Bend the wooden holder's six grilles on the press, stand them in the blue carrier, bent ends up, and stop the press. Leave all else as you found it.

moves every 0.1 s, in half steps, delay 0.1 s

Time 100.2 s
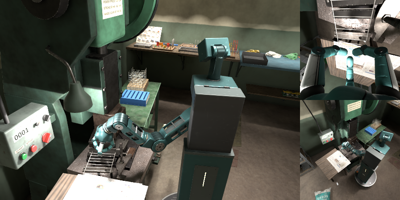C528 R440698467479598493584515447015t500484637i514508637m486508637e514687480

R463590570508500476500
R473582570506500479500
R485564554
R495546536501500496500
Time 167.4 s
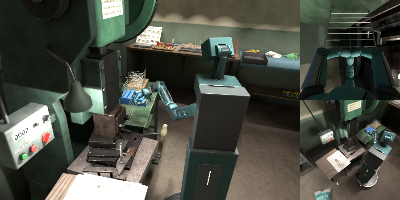C528 R476702618418550472504457410000t500492637i507504637m492505637e554697568

R551536518514500461500i492495493m509495493
R547540517514500461500t500506495m510494492
R545544516514500461500m510494493
R540550513514500461500t500503497i495497496m506496496
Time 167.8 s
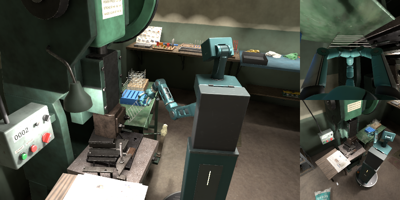C528 R488710622436573478493466406001t500492637i507504637m492505637e553695569

R534556511513500460500
R528560509514500458500
R524560508516500459500
R516560505516500459500t500504497i494497495m507496495
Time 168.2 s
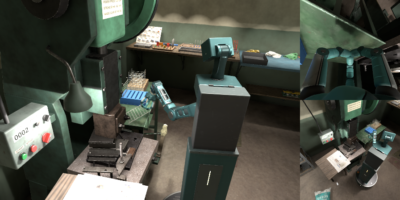C528 R497723625461591486485479403000t500492637i507504637m492505637e550696566

R509556504514500461500t500505496i493496494
R503546502511500468500m509495494
R502536501507500480500t500506495i492495493
R503522500504500491500
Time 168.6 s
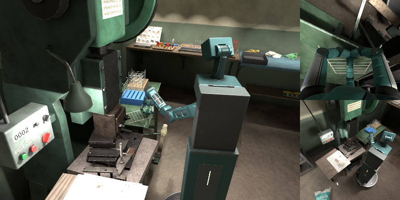C528 R500735626488599495481493402001t500492637i507504637m492505637e544695563

R501512498t500505496i493496494m508495494
R500504500
hold
hold
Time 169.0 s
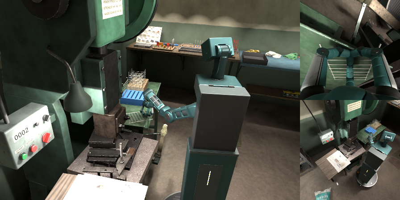C528 R501738626492600497481496402001t500492637i507504637m492505637e544696562

hold
Rt500506496i492495494m510494494
Rt500506495i492495493m510494493
Rt500503497i495497495m506496495
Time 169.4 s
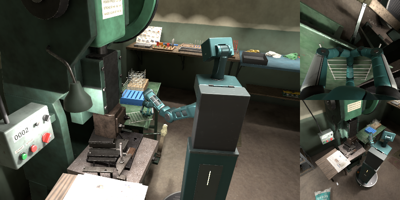C528 R501738626492600497481496402001t500492637i507504637m492505637e544696562

Rt500497499i501501498m500500498
Rt500492500i506503499m495503499
R500500500t500492500i507504500m494503500
Ri506504501
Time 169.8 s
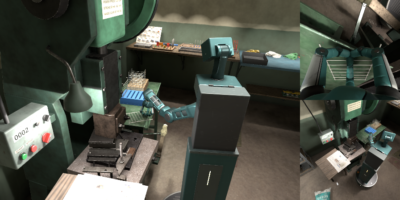C528 R501739626492600497481496402005t500489636i509505636m491505635e544696562

Ri503501501
hold
hold
R500496500
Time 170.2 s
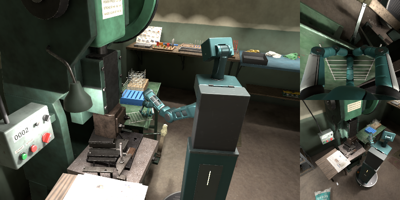C528 R501738626492600497481496402016t500484636i514508637m486508636e544696562

R500492500
R494484498
R484478495501500498500
R462482487501500496500
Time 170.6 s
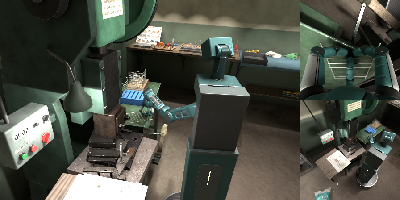C528 R500737626492600497481496402016t500484636i514508637m486508636e543695562

R441492479502500494500
R438502476503500492500
R446508479502498494500
R467514488
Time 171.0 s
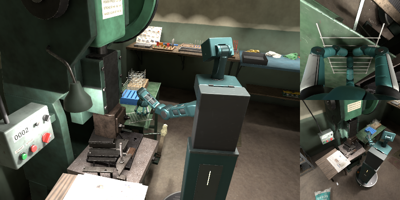C528 R490735622496600499481498402016t500484636i514508637m486508636e535689561

R488518496500500500500
R498516499
R499510502
R500506500
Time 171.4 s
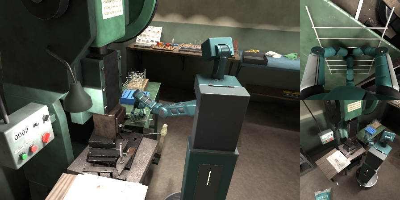C528 R485738621497600499481498402016t500484636i514508637m486508636e532686560

hold
Rm500500501
hold
hold
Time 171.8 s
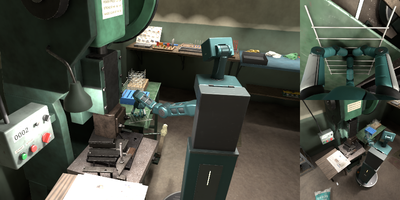C528 R485738621497600499481498402016t500484636i514508636m486508636e532686560

hold
Rt500502500i498499500m502499500
Rt500505500i496498500m504498500
Ri496498500
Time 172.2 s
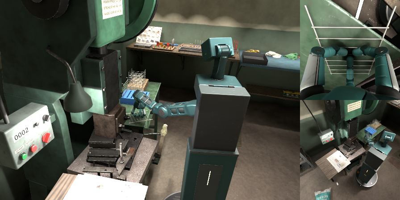C528 R485738621497600499481498402015t500484636i514508636m487508636e532686560

Rt500504500i496498500m504498500
Rt500504500i496498500m504498500
Rt500504500i496498500m500500501
Rt500504500i496498500m499500500
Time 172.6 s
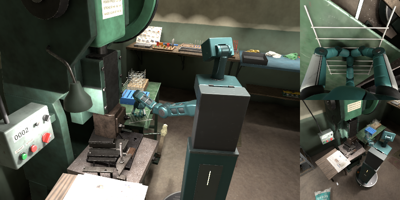C528 R485738621497600499481498402004t500490636i509505636m491505636e532686560

Rt500505500i496497500
Rt500501498i497498497m504498497
Rt500503497i494497495m507496496
R500502500m507496497
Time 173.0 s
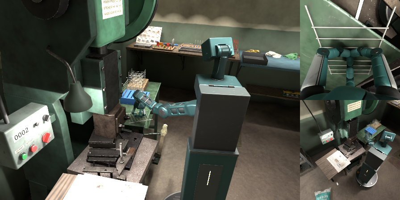C528 R485738621497600499481498402002t500492637i507504638m491505636e532686560

R500490500t500504498m507496497
R500476500t500505497i494496495m508496496
R500464500i493496495
R500464500t500504497i494497495m507496496
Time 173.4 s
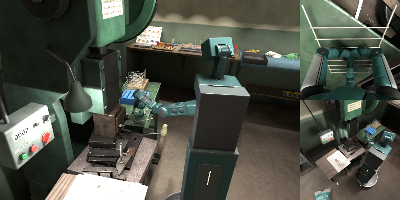C528 R485736621497600499481498402001t500492637i507504637m491505637e532685560

R500476500
Ri495497496m506496497
hold
hold
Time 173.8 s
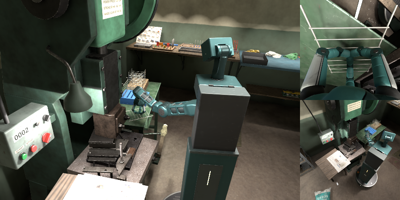C528 R485731621497600499481498402001t500492637i507504637m491505637e532684560

hold
hold
hold
hold
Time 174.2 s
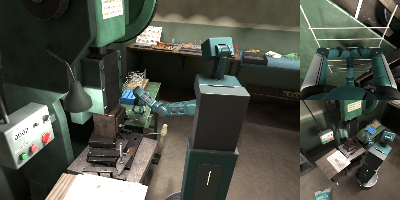C528 R485731621497600499481498402001t500492637i507504637m491505637e532684560

hold
hold
hold
hold
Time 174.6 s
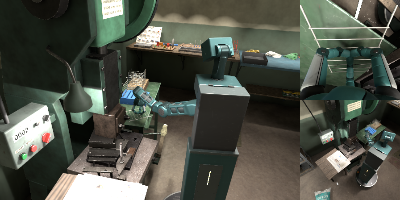C528 R485731621497600499481498402001t500492637i507504637m491505637e532684560

hold
hold
hold
hold
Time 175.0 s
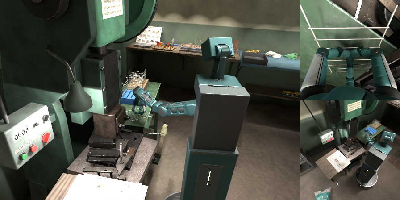C528 R485731621497600499481498402001t500492637i507504637m491505637e532684560

hold
hold
hold
hold
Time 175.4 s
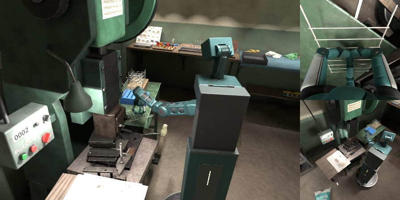C528 R485731621497600499481498402001t500492637i507504637m491505637e532684560

hold
R500490490501498498500
R502478477504494495500
R502460457505486494500
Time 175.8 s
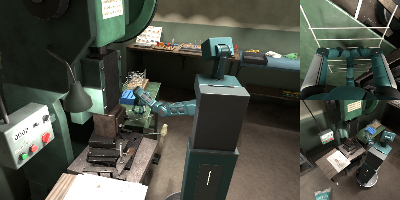C528 R485730620498600499482499402001t500492637i507504637m491505637e532685560

R504446438507482490500
R507442423510480490500
R511444411510478490500
R516450402510474490500
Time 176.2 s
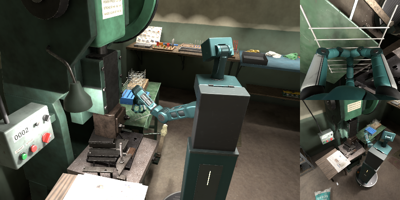C528 R486720608503600505494505400001t500492637i507504637m491505637e531692552

R517458393512472491500
R522468384513472492500
R527478378513472492500
R530486373515470494500
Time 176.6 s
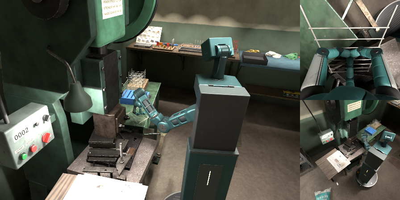C528 R490711585507598516515515402001t500492637i507504637m491505637e532702538

R533494370515468496500
R535498366514466498500
R535500366514466501500
R529496367512466507500
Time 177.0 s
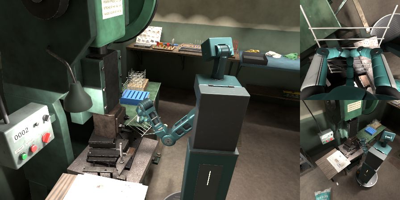C528 R496709561504596528534524409001t500492637i507504637m491505637e538713519

R524486368509466512500
R510470373504468518500
R496454382498470523500
R480434393491474528500
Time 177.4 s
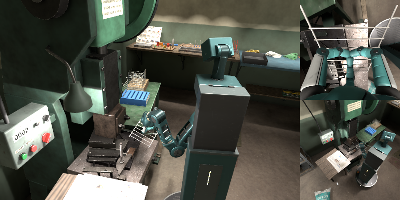C528 R501705530486592536555537425001t500492637i507504637m491505637e546718502

R465418404489478532500
R453410415486478532500
R449410425483474530500
R449424425480468527500
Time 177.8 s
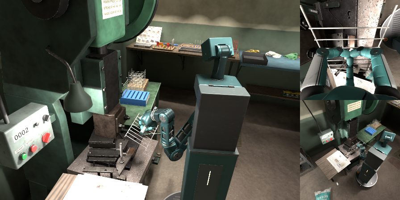C528 R494689508460588524559545433001t500492637i507504637m491505637e539710488

R450442420479462522500
R454464408479456514500
R455480397481454508500
R447490393486456499500
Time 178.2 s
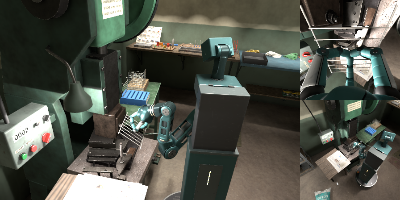C528 R482676490443582498569546444001t500492637i507504637m491505637e531702483

R438498399492460491500
R426502415497470488500
R416508432502480484500
R414516448506490482500
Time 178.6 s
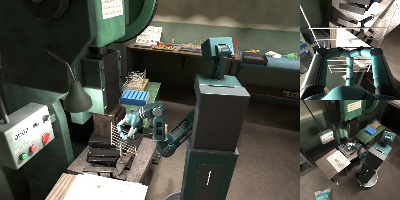C528 R469674468451584478584539462001t500492637i507504637m491505637e527696481

R416524462507496480500
R419540475507500480500
R427554488508504479500
R436572502508510476500
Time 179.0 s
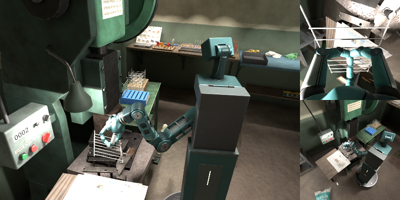C528 R451679459465592480591527468001t500492637i507504637m491505637e520687479

R444588515505514474500
R456602529504516471500
R467608540504518471500
R479608544505520474500
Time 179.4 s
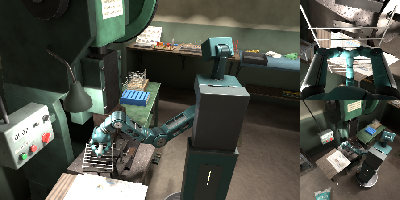C528 R440697461484598487592510461001t500492637i507504637m491505637e516680482

R488602546504520475500
R495580536502516481500
R498550526501510488500
R500524513
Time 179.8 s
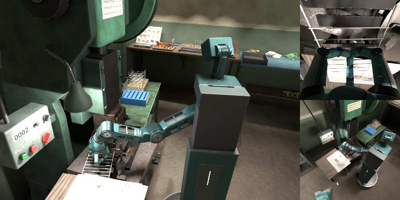C528 R437718470501599490586494450001t500492637i507504637m491505637e513677486

hold
hold
hold
hold
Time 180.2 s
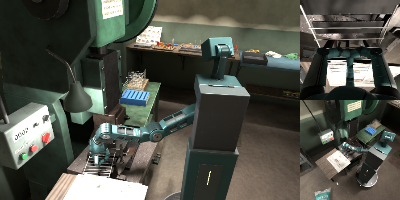C528 R437721471502599490585493448001t500492637i507504637m491505637e512677487

hold
R499504504
R501508508
R502514514502500501500
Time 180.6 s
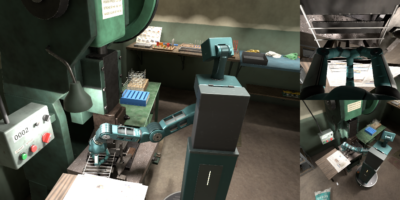C528 R437721472502600490585493448001t500492637i507504637m491505637e512677487

R501516518505502504500
R498512519510502503500
R498508519514500501500
R498504516514498501500
